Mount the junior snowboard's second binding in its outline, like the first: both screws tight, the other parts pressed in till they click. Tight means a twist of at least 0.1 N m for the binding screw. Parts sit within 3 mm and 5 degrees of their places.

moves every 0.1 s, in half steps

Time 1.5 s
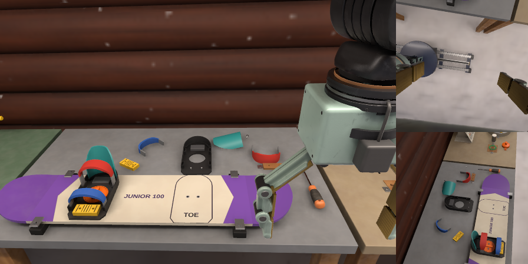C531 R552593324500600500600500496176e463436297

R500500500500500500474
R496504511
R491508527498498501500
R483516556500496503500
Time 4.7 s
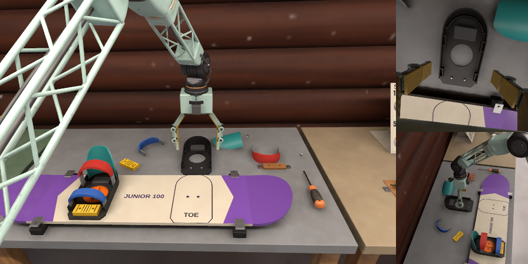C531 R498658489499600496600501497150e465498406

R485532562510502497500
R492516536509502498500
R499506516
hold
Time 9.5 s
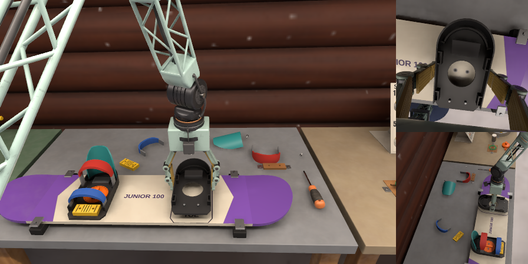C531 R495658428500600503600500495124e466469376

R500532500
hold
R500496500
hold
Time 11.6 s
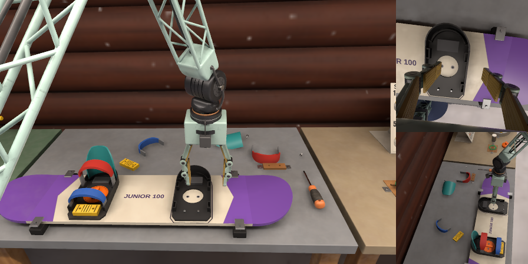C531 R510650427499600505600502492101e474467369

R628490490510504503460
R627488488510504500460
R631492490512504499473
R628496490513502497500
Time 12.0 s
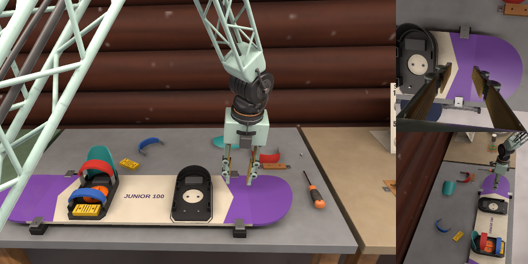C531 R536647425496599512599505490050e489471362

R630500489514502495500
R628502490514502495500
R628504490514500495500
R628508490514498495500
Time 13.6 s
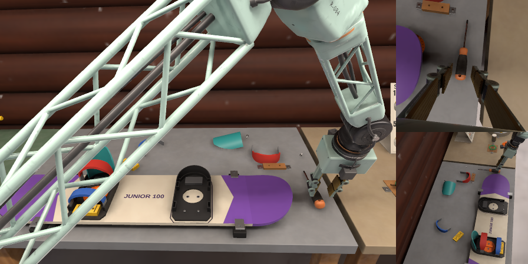C531 R602659420502594535600500493050e528496349

R498514501
R500530500
R500544500
R499546498
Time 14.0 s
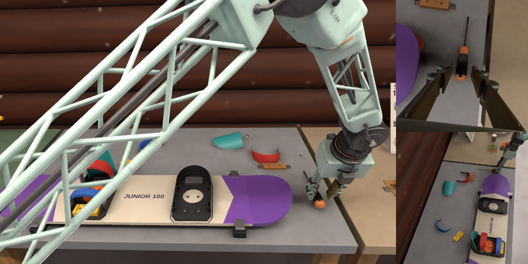C531 R601664420502594534600500493050e530499350

R499536498499498498500
R500524500
R500512500
hold
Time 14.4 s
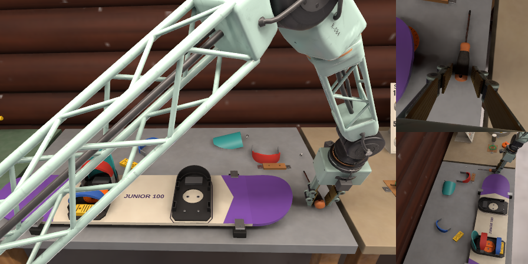C531 R601670420502594534600500494050e531503352

hold
R500498500500500500467
hold
hold
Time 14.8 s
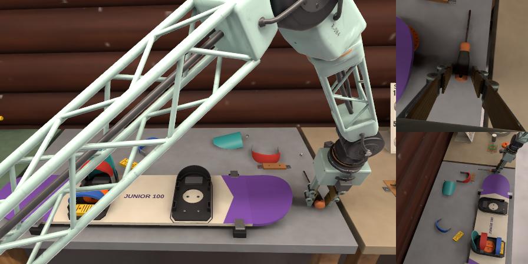C531 R601670420502594534600500494050e531503352

hold
hold
hold
hold
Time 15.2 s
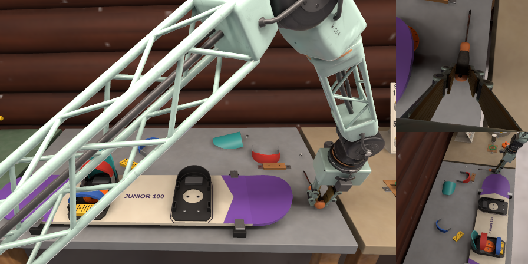C531 R601670420502594534600500494032e531503352

hold
R500498500
R500488500
R500478500
R500482500
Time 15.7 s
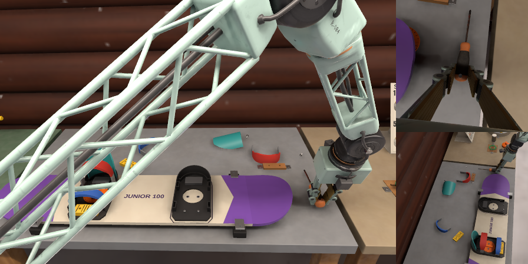C531 R601668420503594534600499494032e531501351

R500492500
hold
hold
R500500490501492502500
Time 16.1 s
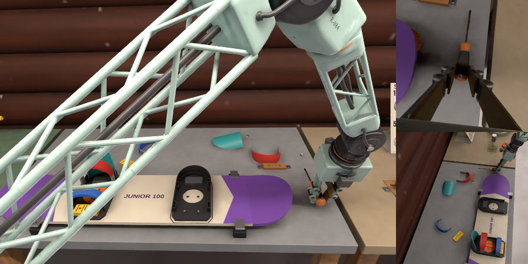C531 R601667420502594534600500494032e530501351

R499502478501480502500
R498502461501464502500
R497502450501452502500
R495502438500442500500
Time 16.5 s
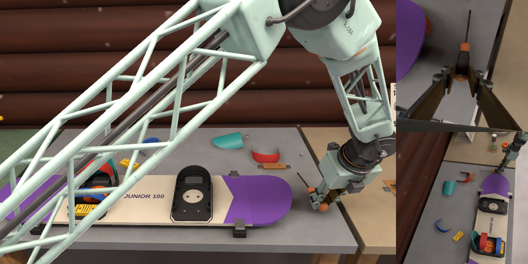C531 R601667413494594533599500517032e534502347

R495502431501436502500
R495502428500434500500
R493502432498436501500
R480504447498444501500
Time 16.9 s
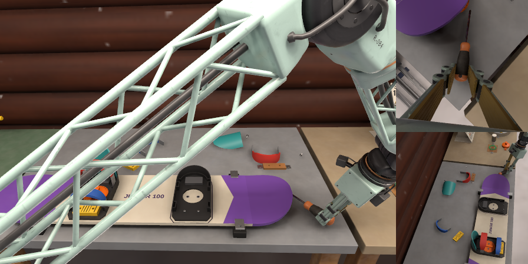C531 R600668399480594528581499559032e539506340

R466506468496456501500
R452506496496474498500
R445504517496488498500
R448502527
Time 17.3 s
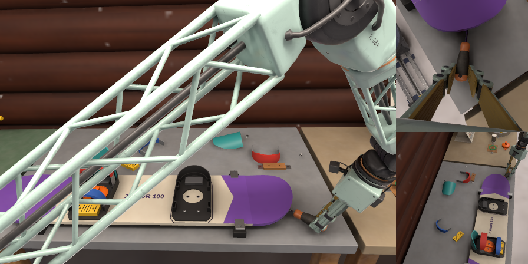C531 R591669396476594522566499575032e537504342

R456502531498498501500
R464500532
R471500535
R492498536
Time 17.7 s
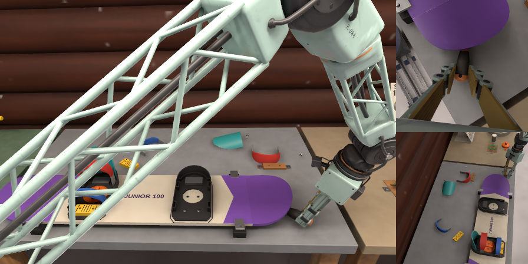C531 R583669403476595521565500576032e533502347

R514498537
R530500535
R532502536
R532502536502500499500
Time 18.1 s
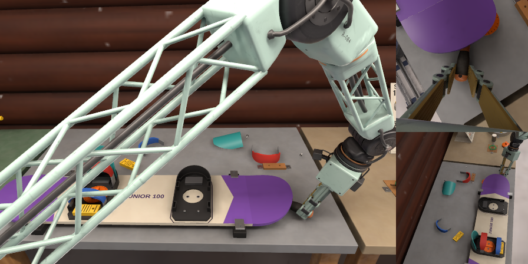C531 R588669410474595520565501576032e535508351

R530500535
R530498535
R530500535
R531502534
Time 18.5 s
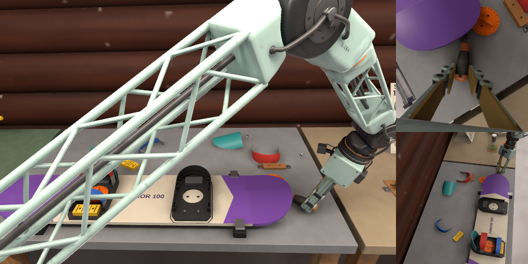C531 R594669418475595520565501576032e537514355

R525500529
R516500518
hold
hold
